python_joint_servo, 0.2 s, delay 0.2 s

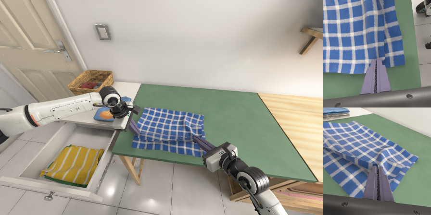R joints -22 20 -6 124 -152 39 -17, 452 -173 818, 80 37 -48, 44 -90 5, 2. L joints 72 39 -87 93 -101 70 -44, 494 130 817, 7 -21 -97, -99 13 -10, 2. Torso joints 370. Base. Head 0 45. Camera 151 0 1341, 71 0 -71, 0 -100 0
right.servo_j([-0.391, 0.345, -0.103, 2.172, -2.648, 0.674, -0.294])
right.gripper.move(0.002)
left.servo_j([1.254, 0.672, -1.527, 1.628, -1.758, 1.215, -0.765])
left.gripper.move(0.002)
torso.move(0.370)
base.move(0.000, 0.000, 0.000)
head.move(0.001, 0.787)

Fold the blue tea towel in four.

right.servo_j([-0.406, 0.347, -0.113, 2.141, -2.642, 0.619, -0.316])
right.gripper.move(0.000)
left.servo_j([1.238, 0.662, -1.531, 1.602, -1.752, 1.209, -0.780])
left.gripper.move(0.000)
head.move(0.001, 0.786)
